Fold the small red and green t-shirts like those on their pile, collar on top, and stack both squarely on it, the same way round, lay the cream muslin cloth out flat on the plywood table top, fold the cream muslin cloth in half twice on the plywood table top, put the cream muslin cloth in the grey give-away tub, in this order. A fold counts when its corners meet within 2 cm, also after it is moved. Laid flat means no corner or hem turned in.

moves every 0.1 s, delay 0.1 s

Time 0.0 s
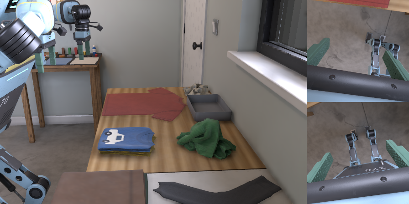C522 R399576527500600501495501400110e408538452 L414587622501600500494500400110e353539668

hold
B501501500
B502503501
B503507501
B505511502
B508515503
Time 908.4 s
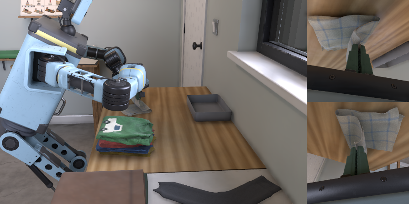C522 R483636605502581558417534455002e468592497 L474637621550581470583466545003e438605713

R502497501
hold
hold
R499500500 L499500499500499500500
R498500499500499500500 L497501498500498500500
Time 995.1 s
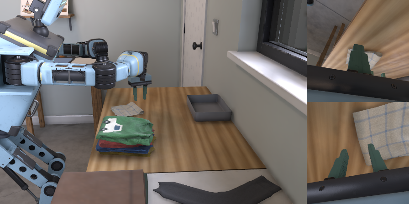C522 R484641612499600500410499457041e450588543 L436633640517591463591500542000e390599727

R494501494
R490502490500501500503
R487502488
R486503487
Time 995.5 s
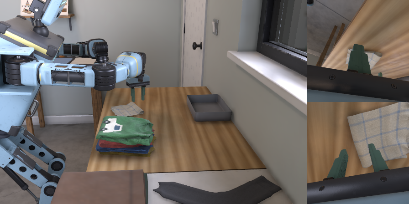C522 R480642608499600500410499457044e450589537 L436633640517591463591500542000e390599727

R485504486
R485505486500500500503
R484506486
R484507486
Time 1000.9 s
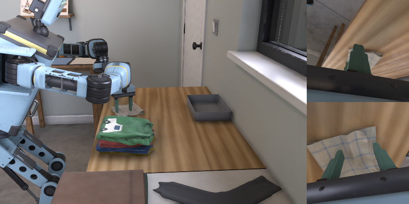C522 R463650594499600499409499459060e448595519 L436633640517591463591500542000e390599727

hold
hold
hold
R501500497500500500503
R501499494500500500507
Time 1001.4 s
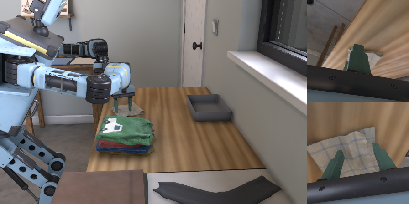C522 R463651594499600499409499459060e448595519 L436633640517591463591500542000e390599727

R502499492501500499500
R503499492
R503501493
R502502494500500500504
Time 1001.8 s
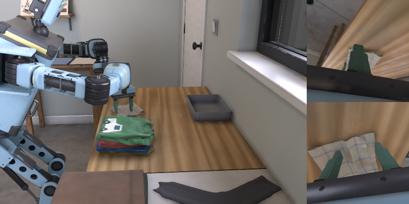C522 R464650591500600500409500459067e447595515 L436633640517591463591500542000e390599727

R502504496
R502505497500500499500
hold
hold
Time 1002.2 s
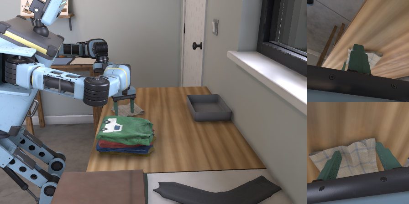C522 R465652589501600500409501459071e446596514 L436633640517591463591500542000e390599727

R500500500
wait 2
R500503500
R500506500
R500507500
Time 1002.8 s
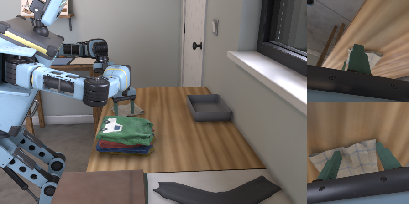C522 R465653589501600500409501459071e446596514 L436633640517591463591500542000e390599727

R500507500
R500505500
hold
hold
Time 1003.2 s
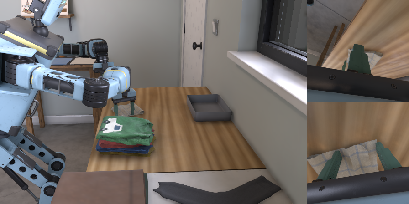C522 R465654589502600500409502459071e446597514 L436633640517591463591500542000e390598727

R499502500
hold
R500502500
hold
R500502500500500501497
hold
R501502500500500501496
R501502500
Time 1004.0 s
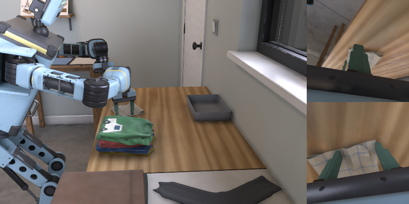C522 R465654589502600501409502459064e446597514 L436633640517591463591500542000e390599727

R501502501499500501497
R502502501
R502502501500500500497
hold
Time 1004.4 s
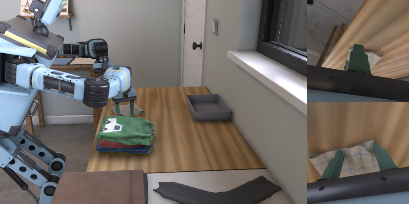C522 R466654589501600500409501459058e446597515 L436633640517591463591500542000e390599727

R501501500500500501497
R502502500
hold
R501502500
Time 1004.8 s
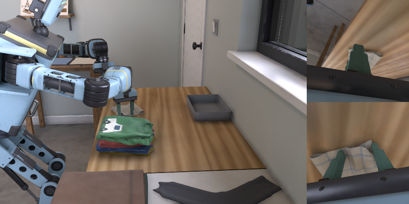C522 R467654590501600501409501458055e446597515 L436633640517591463591500542000e390599727

hold
hold
R500502500
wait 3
R500502500499500501500
hold
hold
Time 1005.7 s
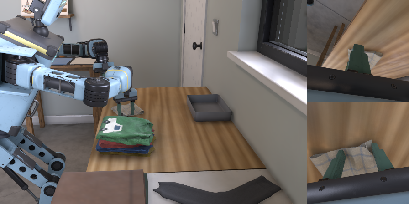C522 R467654590501600500409501458055e447597515 L436633640517591463591500542000e390599727

R500502500500500501503
R501502500
R502502500500500501504
R502502500
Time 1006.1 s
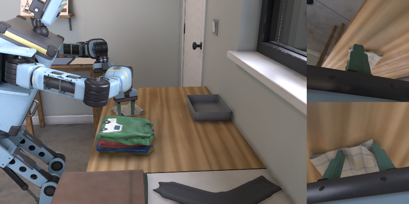C522 R467654590500600500409500458061e447597516 L436633640517591463591500542000e390599727

R502503501499500500503
hold
R502502500500501501504
R502502500500501501500
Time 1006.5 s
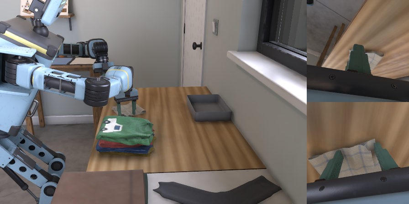C522 R468654590500600500409500459068e447597516 L436633640517591463591500542000e390599727

R502502501500500500503
R502502501
hold
hold
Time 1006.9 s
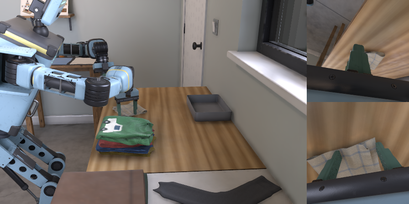C522 R469654591501600500409501458071e447597516 L436633640517591463591500542000e390599727

hold
R500503500
hold
R500502500
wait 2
R500496499499500501503
R499490499
R500485501
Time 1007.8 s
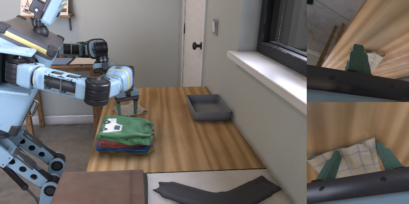C522 R468652590500600500409500458074e447596517 L436633640517591463591500542000e390599727

R500482502500500501495
R501482504
R503485506500500501494
R507487512
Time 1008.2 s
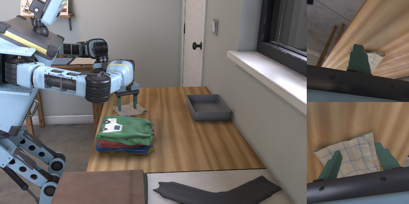C522 R469644593499600500409499458064e448592518 L436633640517591463591500542000e390599727

R510488518500500500496
R513491521
R514494521500499500497
R514498520
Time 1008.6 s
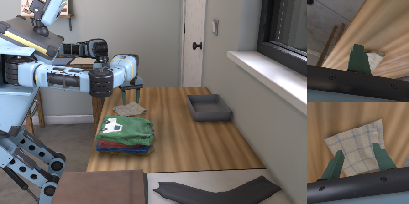C522 R474641600499600500409499458057e450590528 L436633641517591463591500542000e390599727

R513500518500500500497
R513500517500500499500
R514500516
R513501515
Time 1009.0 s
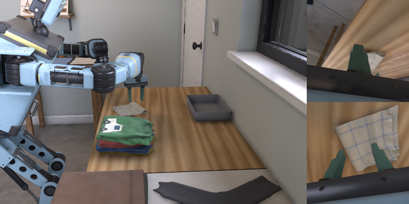C522 R480641608499600500409499458054e450589537 L436633640517591463591500542000e390598727

R513501514500499500496
R512500512
R510500510
R506500506
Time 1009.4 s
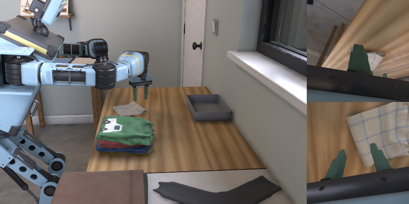C522 R485641613499600499410499457050e450589545 L436633641517591463591500542000e390598727

hold
hold
hold
R501502499
R502504498
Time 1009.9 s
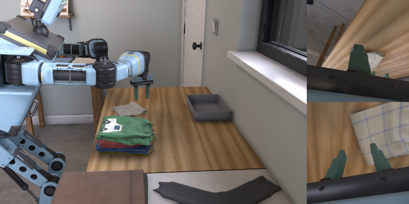C522 R486641613499600500410499457050e450589546 L436633640517591463591500542000e390599727

R503506497500499500500
R503507497
R503508497500499500500
R502509497500499500500
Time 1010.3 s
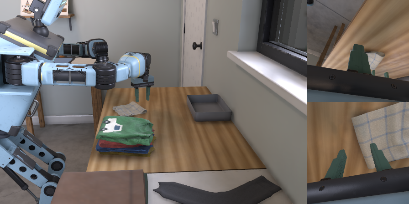C522 R487644612499600499410499456050e450590546 L436633640517591463591500542000e390599727

R502509497500498500500
R501509497
R501509498
R501510498
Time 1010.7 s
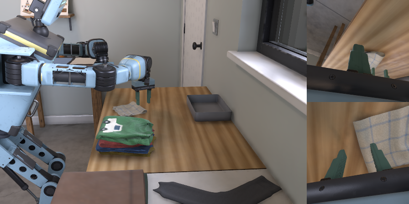C522 R488648611499600499411499454050e449592545 L436633640517591463591500542000e390599727

R501509499
R501508499
R500507499
R500506499
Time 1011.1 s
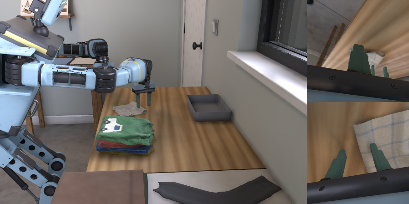C522 R488652610499600499411499454050e449594545 L436633640517591463591500542000e390599727

hold
R500501500
R501500501
R502500501
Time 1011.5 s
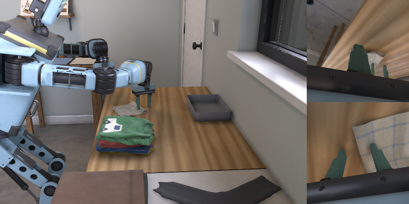C522 R488653610499600499411499454050e449594545 L436633640517591463591500542000e390599727

R503500502
R503500502
R502500502
R502500501
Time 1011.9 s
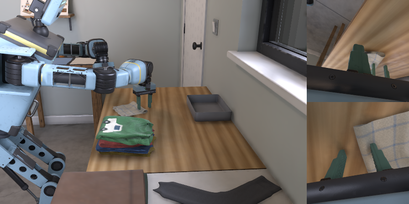C522 R489653611499600499411499454050e449594546 L436633640517591463591500542000e390599727

R503500501
R503500501
R502500502
R502500501
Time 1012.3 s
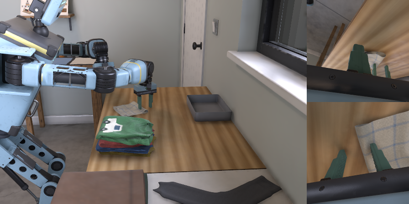C522 R490653611499600499411499454050e449594548 L436633640517591463591500542000e390599727

hold
hold
R500500501
hold
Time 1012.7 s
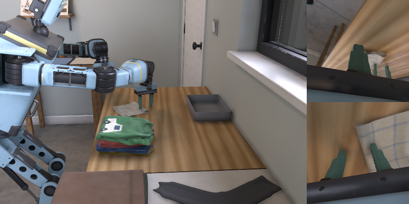C522 R491653612499600499411499454050e449594548 L436633640517591463591500542000e390599727

R500499500
R500496499
R500492499
R500489500
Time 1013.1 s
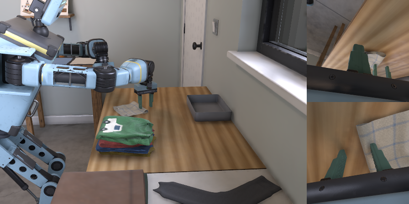C522 R491651612499600499411499454050e449593548 L436633640517591463591500542000e390599727

R500487500
R500486499
R499486499
R497487499500501500500
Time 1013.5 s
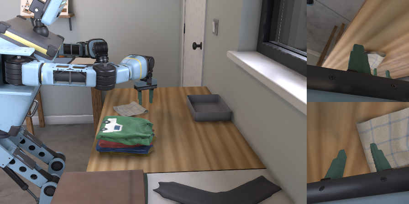C522 R491645611499600499411499454050e449590547 L436633640517591463591500542000e390599727

R495488499
R494489500
R495491500500501500500
R497495500
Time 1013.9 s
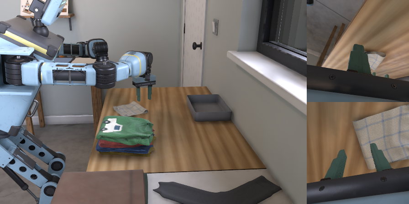C522 R488640611499600500410499456050e450588545 L436633640517591463591500542000e390599727

hold
hold
R496500496500497500497
R493500492500493500495
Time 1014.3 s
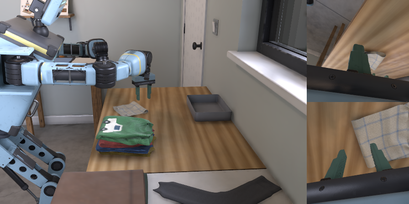C522 R488640611499600499411499454047e450588544 L436633641517591463591500542000e390599727

R492501489500491500500
R491501488500490501496
R490501486500490501500
R489500485500489500496
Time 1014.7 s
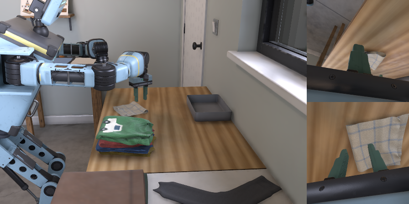C522 R484640606499600499419499442041e450588537 L436633641517591463591500542000e390599727

R488501485500488500500
R487501484500487500496
R486502483500487500500
R485503482500487500495
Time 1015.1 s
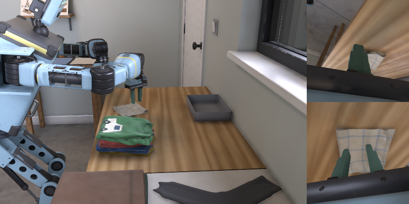C522 R477641598500600499433499426028e450589528 L436633640517591463591500542000e390599727

R484504481500487501500
R483505480500487501496
R483507481500488501500
R485508483500489500496
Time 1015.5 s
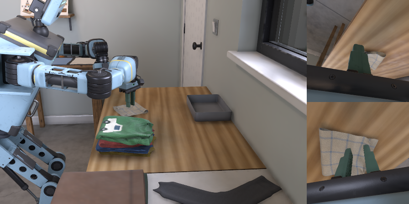C522 R471643591499600499446499416024e448591518 L436633640517591463591500542000e390599727

R490509488500489500500
R494509493500490500500
R497512497500491501500
R499513499500493501500
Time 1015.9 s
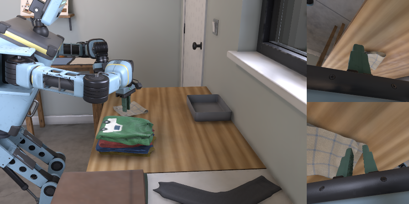C522 R467647587499600500460499408020e447593513 L436633641517591463591500542000e390599727

R500508500500496500500
R500502500
hold
R500500500
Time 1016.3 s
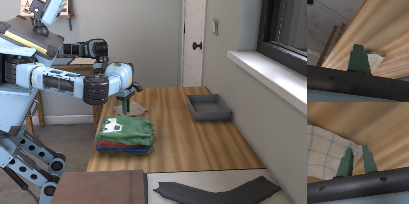C522 R467649587499600499463499407020e447594513 L436633640517591463591500542000e390599727

R500501501500500500493
R500503502
R500504502
R500503502
